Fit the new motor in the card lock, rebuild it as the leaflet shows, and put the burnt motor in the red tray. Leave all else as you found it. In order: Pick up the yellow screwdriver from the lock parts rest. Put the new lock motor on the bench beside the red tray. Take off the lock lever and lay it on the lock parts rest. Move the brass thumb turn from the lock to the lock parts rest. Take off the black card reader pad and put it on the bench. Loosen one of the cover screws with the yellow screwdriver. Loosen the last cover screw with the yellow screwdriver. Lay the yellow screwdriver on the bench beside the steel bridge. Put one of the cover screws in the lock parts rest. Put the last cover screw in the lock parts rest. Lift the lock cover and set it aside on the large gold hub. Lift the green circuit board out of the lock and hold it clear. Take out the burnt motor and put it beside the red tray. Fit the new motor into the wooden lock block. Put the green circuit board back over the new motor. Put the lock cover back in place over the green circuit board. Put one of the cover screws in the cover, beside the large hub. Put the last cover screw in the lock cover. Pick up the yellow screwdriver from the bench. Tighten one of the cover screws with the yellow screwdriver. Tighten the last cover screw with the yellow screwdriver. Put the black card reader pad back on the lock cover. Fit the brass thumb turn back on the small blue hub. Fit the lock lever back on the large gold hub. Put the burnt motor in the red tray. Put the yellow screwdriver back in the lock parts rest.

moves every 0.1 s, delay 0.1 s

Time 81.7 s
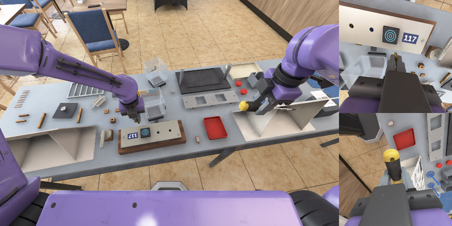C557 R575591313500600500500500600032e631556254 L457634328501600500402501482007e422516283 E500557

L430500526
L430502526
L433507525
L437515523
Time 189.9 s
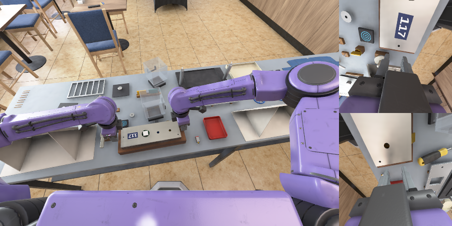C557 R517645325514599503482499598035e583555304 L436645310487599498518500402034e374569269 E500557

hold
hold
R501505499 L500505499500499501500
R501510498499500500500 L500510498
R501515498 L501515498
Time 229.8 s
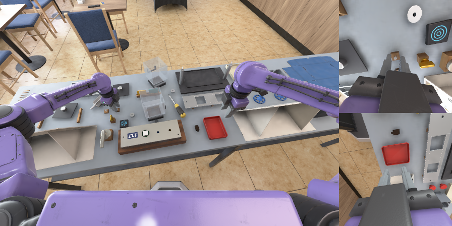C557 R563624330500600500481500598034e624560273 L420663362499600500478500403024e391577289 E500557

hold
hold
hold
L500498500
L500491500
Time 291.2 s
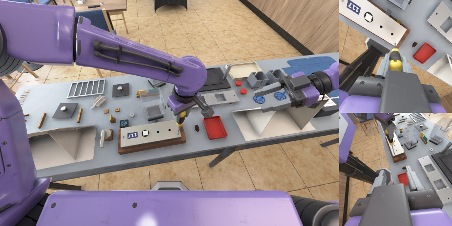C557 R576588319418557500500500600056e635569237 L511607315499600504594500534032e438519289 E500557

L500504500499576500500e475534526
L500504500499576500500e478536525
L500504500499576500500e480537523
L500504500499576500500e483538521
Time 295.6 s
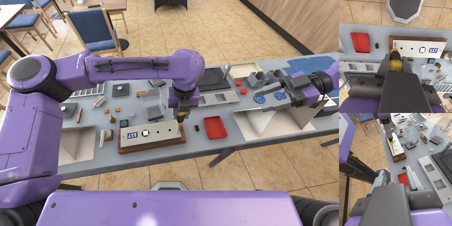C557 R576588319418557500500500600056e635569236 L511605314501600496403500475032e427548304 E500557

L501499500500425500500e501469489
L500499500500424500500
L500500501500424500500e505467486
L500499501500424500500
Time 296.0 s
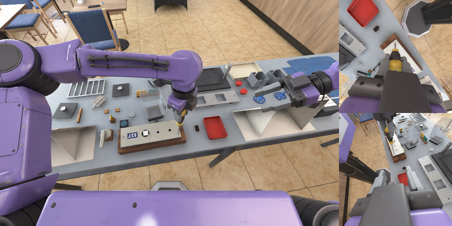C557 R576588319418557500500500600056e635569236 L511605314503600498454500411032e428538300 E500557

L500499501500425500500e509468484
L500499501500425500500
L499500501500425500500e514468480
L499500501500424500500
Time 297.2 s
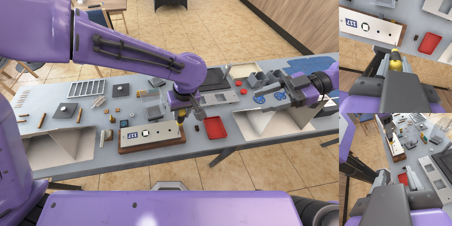C557 R576588319418557500500500600056e635569236 L511606315499600502589500545032e448510277 E500557

L499499500501429500500
L499499500500448500500
L499500500500470500500
L499500500
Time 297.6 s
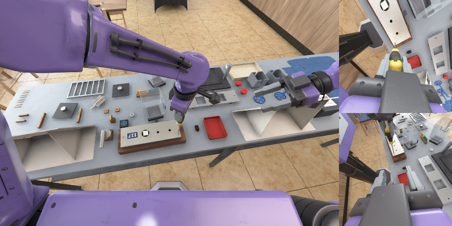C557 R576588319418557500500500600056e634569237 L510605315497600501537500593032e456507270 E500557

hold
hold
hold
L500500500
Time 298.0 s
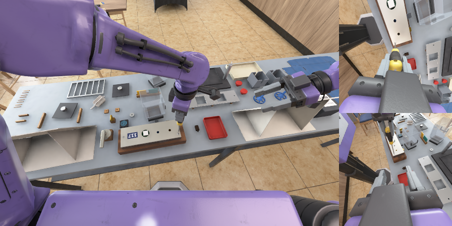C557 R576588319418557500500500600056e635569236 L510605315497600501532500595032e456507269 E500557

L500500501
L500501501
L499502501
L499506500
L500510500501504501500
L500509500501524501500e493505512
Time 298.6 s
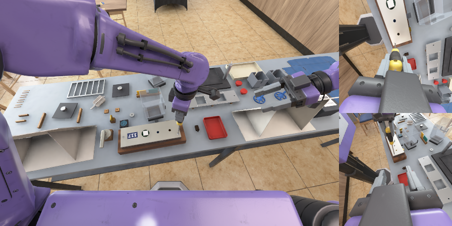C557 R576588319418557500500500600056e635569236 L510607315497600501532500595032e457507270 E500557

L501506500500546500500e482507520
L500504500500564500500e471510527
L500504501499572500500e468514531
L500504501499575500500e466518533
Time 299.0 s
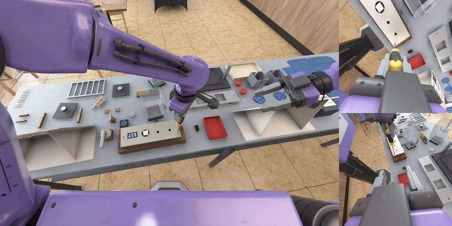C557 R576588319418557500500500600056e634569237 L511608315497600505572499569032e450509277 E500557

L500504501498576500500e466522533
L500504500499576500500e467525533
L500504500499576500500e469529532
L500504499499576501500e471532531
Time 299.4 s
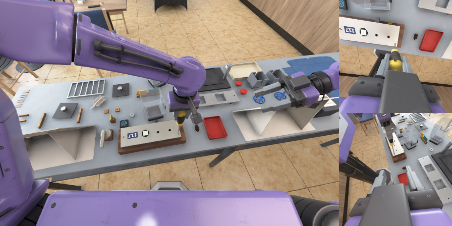C557 R576588319418557500500500600056e635569237 L511608315500600505600500503032e442514283 E500557

L500504500499576501500e474535530
L499504500499577501500e477536528
L499503500499577501500e479537526
L499503500499576501500
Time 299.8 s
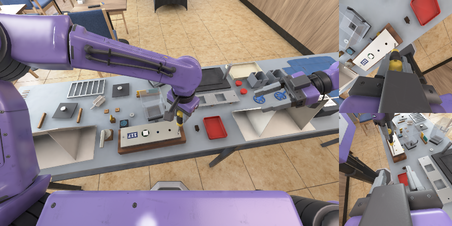C557 R576588319418557500500500600056e635569237 L511608315504600503561500421032e432526295 E500557

L499503500500576500500e486537521
L498503500500576500500
L498503500500576500500e490538517
L498503500500576500500
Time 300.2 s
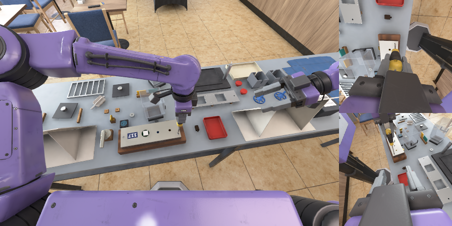C557 R576588319418557500500500600056e635569237 L511608314504600499482500402032e428537300 E500557

L498503500500576500500e496537514
L499503500500576500500
L499503500500577500500e498535511
L498503501500577500500
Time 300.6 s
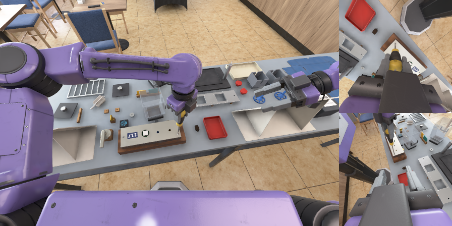C557 R576588319418557500500500600056e635569236 L511608314502600497421500439032e427545303 E500557

L498503501500577500500e502535509
L498503501500576500500
L499503501500576500500e503534506
L499503502500576500500
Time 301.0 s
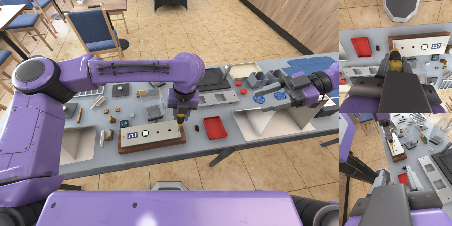C557 R576588319418557500500500600056e634569237 L510608314498600497404499529032e428557307 E500557

L499503502500576500500e504536504
L499503502500576499500
L499503502500576499500e506536502
L500503502500576499500
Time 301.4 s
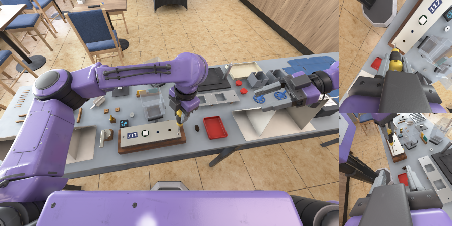C557 R576588319418557500500500600056e634569237 L510608315496600498448499585032e430564308 E500557

L500503502500573500500e506538499
L500503502500553499500
L500503501500531499500
hold
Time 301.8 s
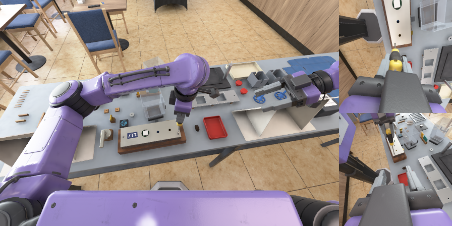C557 R576588319418557500500500600056e635569237 L510608315496600502528500596032e432576308 E500557

hold
hold
hold
L501497501
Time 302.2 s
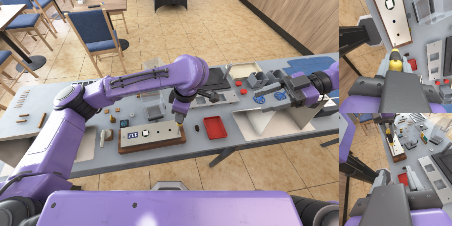C557 R576588319418557500500500600056e635569237 L510608315496600502534499594032e432576308 E500557

L500492500500496500500
L500491500500477499500
L500493499500454499500
L499497499500436500500e494469500
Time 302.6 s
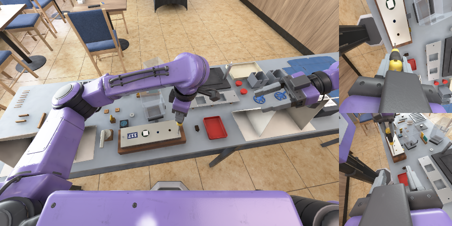C557 R576588318418557500500500600056e635569236 L510606315496600502528499596032e432574308 E500557

L499498499500428500500
L500499500500426500500e494470498
L500499500500425499500
L500499499500425499500
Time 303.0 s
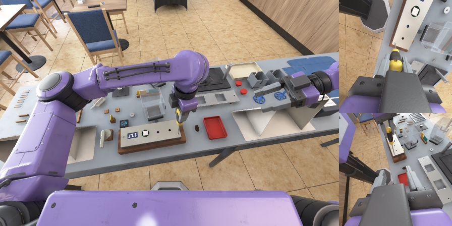C557 R576588319418557500500500600056e635569236 L510606315496600499456499590032e430564308 E500557

L500499499500424500500e494468494
L500499499500424500500
L501499500500424500500e496470492
L501499500500425500500
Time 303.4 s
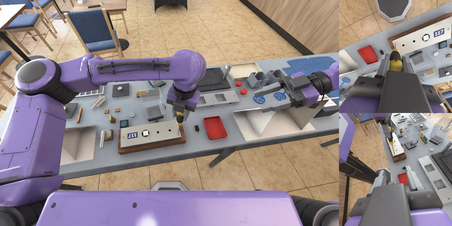C557 R576588319418557500500500600056e635569236 L510606314499600496401500517032e428551305 E500557

L501499500500425500500e497472491
L500499500500425500500
L500500500500425499500
L500500500500424500500e502467486
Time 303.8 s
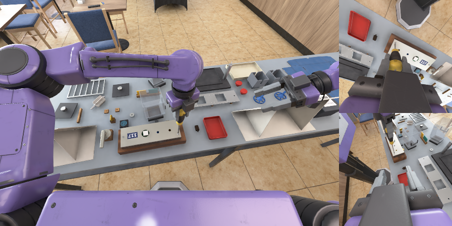C557 R576588319418557500500500600056e635569236 L511606314502600497421500438032e427541302 E500557

L501500500500424500500
L501499501500424500500e508467483
L500499501500425500500
L500499501500425499500e513467479
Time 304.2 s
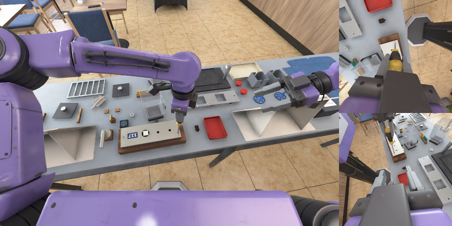C557 R576588319418557500500500600056e635569236 L511606315504600500494500400032e429530297 E500557

L499499501500425499500
L499499501500424500500e519467476
L499499501500424500500
L499499501500424500500
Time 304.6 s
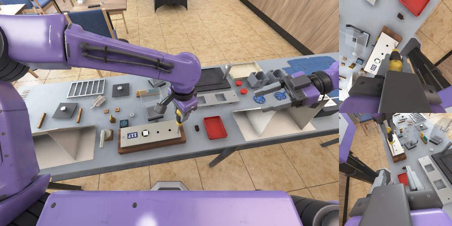C557 R576588319418557500500500600056e635569236 L511606315503600503570500429032e436519289 E500557

L499499501500425500500e528473471
L499499501500425500500
L499499501500425500500e530480471
L499500501501424500500
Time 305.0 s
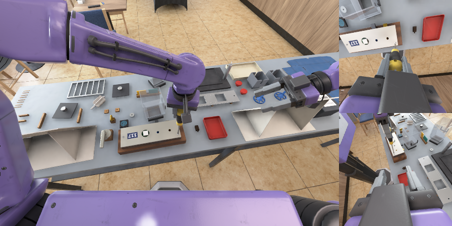C557 R576588319418557500500500600056e635569236 L511606315500600504600500494032e442513282 E500557

L499500500501424500500e532486470
L499499500501425500500e525491477
L499499500500429499500
L499499500500448499500e514496488
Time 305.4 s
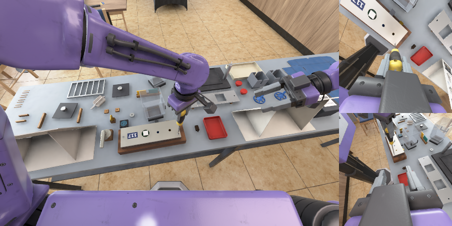C557 R576588319418557500500500600056e634569237 L510606315497600503563500577032e454507271 E500557

L499500500500470500500
hold
hold
hold
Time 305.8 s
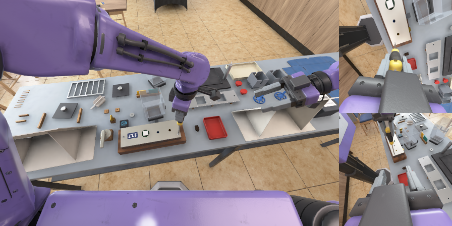C557 R576588319418557500500500600056e635569236 L510606315496600502532500595032e457507269 E500557

hold
L499501499
L499503498501500501500
L499507498
L500510499501504501500
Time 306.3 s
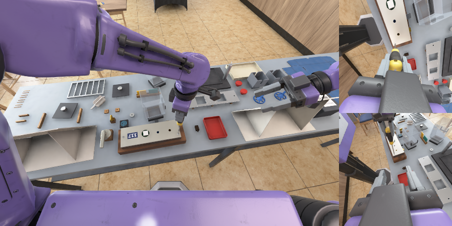C557 R576588318418557500500500600056e635569236 L510606315496600502532499595032e457507269 E500557

L500508500500524500500
L500505500500546500500e480506519
L500504500500564500500e470509526
L500504501499572500500e465514531
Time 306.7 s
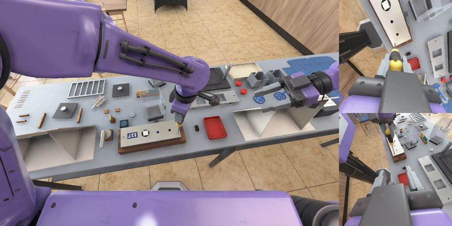C557 R576588319418557500500500600056e634569237 L510608315495600504550499587032e456508272 E500557

L500504501498575500500e464518533
L500504501498576500500e463522534
L500504500499576500500e464525534
L500504500499576500500e466529534
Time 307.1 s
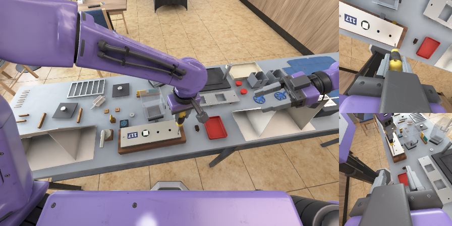C557 R576588319418557500500500600056e635569237 L511608315500600507599499514032e442513283 E500557

L500504500499576500500e468532533
L500504500498577500500e471536531
L500504500498577501500e474538529
L499504500499576501500e478539527
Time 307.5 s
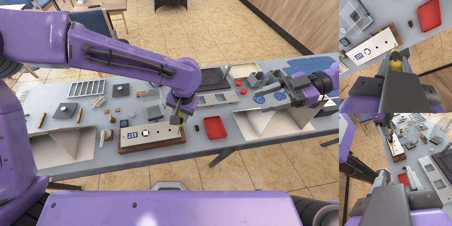C557 R576588319418557500500500600056e635569237 L511608315504600505583500444032e435520290 E500557

L499504499499576500500e481539525
L499504499499576500500e485539522
L499504500499576500500e490539520
L499504500499576500500e492537517
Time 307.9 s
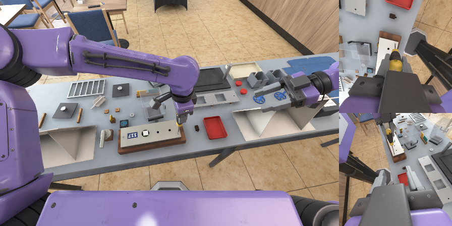C557 R576588319418557500500500600056e635569237 L511608315505600500503500400032e428535299 E500557

L499504500499576500500e494538516
L499504499500577500500e497536514
L499504499500577499500e499537513
L498504500499577499500e501534511
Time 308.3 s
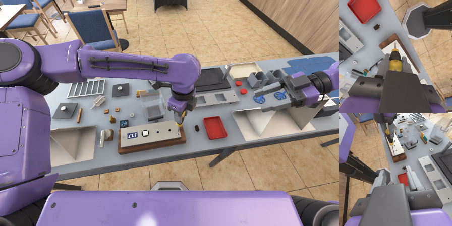C557 R576588319418557500500500600056e635569237 L511608314503600497428500431032e427545304 E500557

L498504500499576500500e503535510
L499504500499576500500e503532508
L499504500500576500500e504532507
L499504500499576500500e505532506
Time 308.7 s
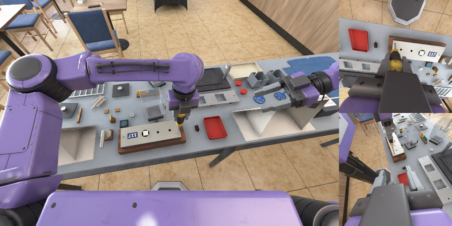C557 R576588319418557500500500600056e635569236 L511608314499600496400499508032e428555306 E500557

L498504501499576500500e504533505
L498504501499576500500e504534504
L499504501499577500500e505536504
L499504501500577500500e505535502
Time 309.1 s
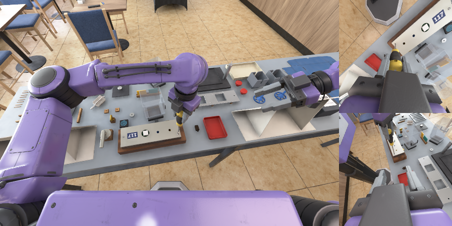C557 R576588319418557500500500600056e635569237 L510608314496600497431499573032e430562308 E500557

L500504501500577500500e504538500
Re500503500 L500504501499572499500e504537498
L500504501499553499500e504528499
Le502518499
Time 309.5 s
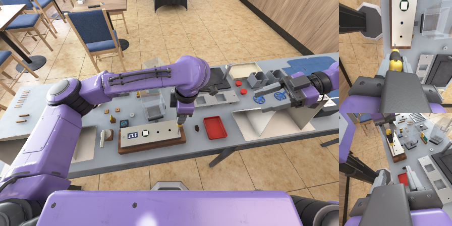C557 R576589319418557500500500600056e635570237 L510609315495600502517499599032e432574308 E500557

hold
hold
hold
hold
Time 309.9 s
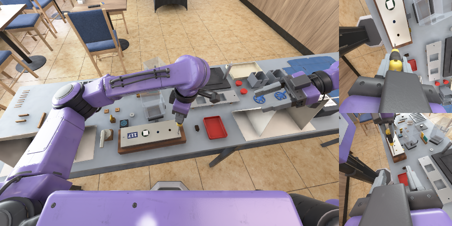C557 R577588319418557500500500600056e635570237 L510608315495600503533499594032e432575308 E500557

L500498500
L500494500499497500500
L500492500499477499500
L500493499500455499500e496475501
L500496499500436500500e496471500
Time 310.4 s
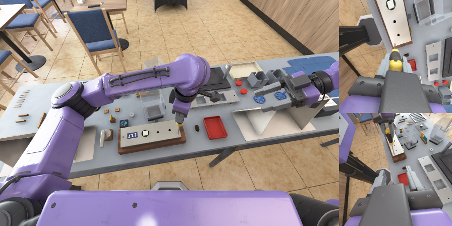C557 R576588318418557500500500600056e635569236 L510607314495600502528500596032e432573308 E500557

L500499499500428500500
L500499500500426500500
L500499500500425500500e492467496
L500499500500425500500
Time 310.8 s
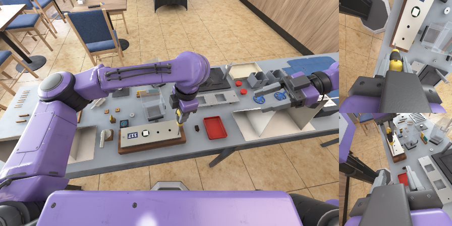C557 R576588319418557500500500600056e635570237 L510607314495600498456499590032e430564308 E500557

L500499499500424500500e493470494
L500499500500424500500
L500499500500424500500e494473493
L500500501500425500500
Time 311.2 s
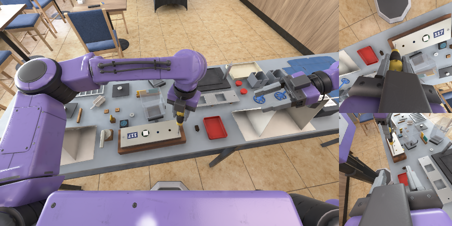C557 R576588319418557500500500600056e635570237 L511606314499600495401499517032e428551305 E500557

L501500500500425500500
L501499500500425500500e497469489
L501499500500425500500
L500499500500425500500e500469486
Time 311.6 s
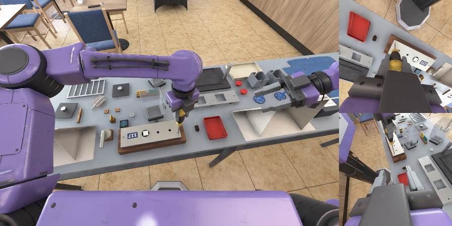C557 R576588319418557500500500600056e635570236 L511606314503600496421500438032e427541302 E500557

L500499501500424500500
L500499501500424499500e505467483
L499499501500424499500
L499500501500425499500e512466479
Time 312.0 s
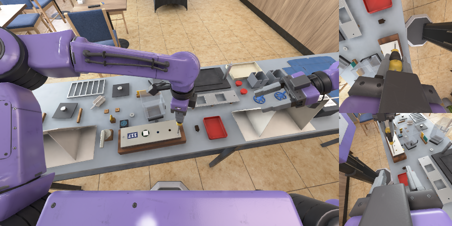C557 R576588319418557500500500600056e635569236 L511606314505600499494500400032e429530297 E500557

L499500501500425500500
L499499501499425500500e521467475
L499499501500424500500
L499499500500424500500e526470472
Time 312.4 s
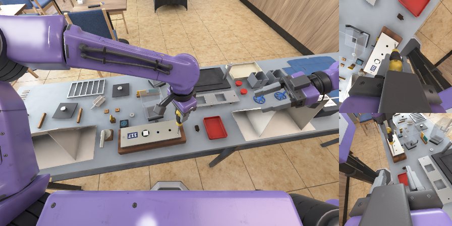C557 R576588319418557500500500600056e635570237 L511606315505600503562499422032e433522291 E500557

L499499500500424500500
L499499500500425500500
L499499500500425500500e533479469
L499499500500425500500
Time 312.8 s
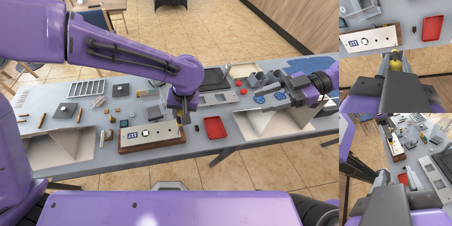C557 R576588319418557500500500600056e635570237 L511606315500600505600499505032e445510279 E500557

L499499500500424500500
L499499500501424500500e527491477
L499500500501428500500
L500500500501448500500
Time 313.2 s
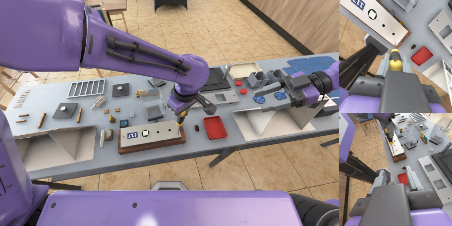C557 R576588319418557500500500600056e635570237 L510606315497600504571500571032e453507272 E500557

hold
L500499500500489500500
hold
hold
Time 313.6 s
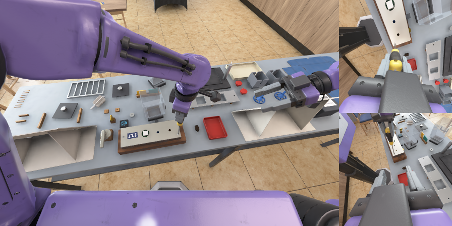C557 R576588319418557500500500600056e635570237 L510606315495600503533499594032e458507268 E500557

hold
L499501500
L499502500500499500500
L499506500
L499510500500503500500e499503506
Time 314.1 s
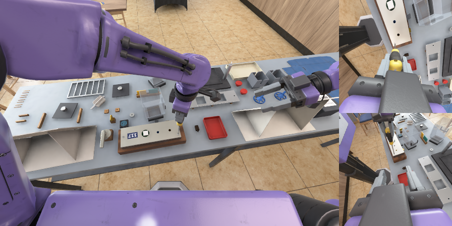C557 R576588319418557500500500600056e635570237 L510606315495600502532499595032e458507268 E500557

L500509500500522500500e490505513
L500505500500544500500e480506519
L500504500500561500500e472508524
L500504501499569499500e468511528
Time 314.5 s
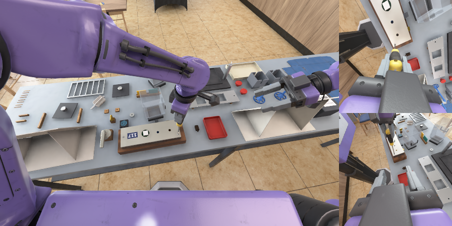C557 R576588319418557500500500600056e634570237 L510608315496600505556499583032e454508273 E500557

L500504501499571500500e466515531
L501504501499572500500e465519533
L501504500499572500500e466524533
L501504500499573500500e467527533
